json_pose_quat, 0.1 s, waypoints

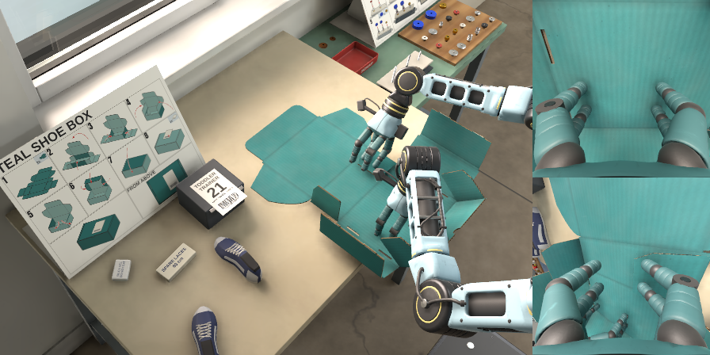R 585 -39 828, 0 58 -81, 0 -81 -58, 52, tips 18 -34 131, 19 34 131, -19 32 131, -19 -34 131. L 429 33 796, 0 0 -100, 0 -100 0, 90, tips 18 53 131, 19 -53 131, -19 -52 131, -19 53 131. Base. Camera 176 762 1866, 42 -45 -79, -73 -69 1
{"right": {"position": [0.585, -0.039, 0.828], "rotation": [0.306, -0.952, 0.001, 0.002], "gripper": 0.052, "thumb": [0.018, -0.034, 0.131], "index": [0.019, 0.034, 0.131], "middle": [-0.019, 0.032, 0.131], "ring": [-0.019, -0.034, 0.131]}, "left": {"position": [0.429, 0.033, 0.796], "rotation": [0.000, 1.000, 0.002, 0.002], "gripper": 0.090, "thumb": [0.018, 0.053, 0.131], "index": [0.019, -0.053, 0.131], "middle": [-0.019, -0.052, 0.131], "ring": [-0.019, 0.053, 0.131]}, "base": [0.000, 0.000, 0.000]}

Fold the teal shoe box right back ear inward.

{"right": {"position": [0.586, -0.037, 0.821], "rotation": [0.302, -0.953, 0.000, -0.001], "gripper": 0.053, "thumb": [0.019, -0.034, 0.131], "index": [0.019, 0.035, 0.131], "middle": [-0.019, 0.035, 0.132]}, "left": {"position": [0.428, 0.035, 0.787], "rotation": [-0.002, 1.000, 0.003, 0.004], "gripper": 0.091, "thumb": [0.018, 0.054, 0.131], "index": [0.019, -0.053, 0.132], "middle": [-0.019, -0.052, 0.132], "ring": [-0.019, 0.053, 0.132]}}
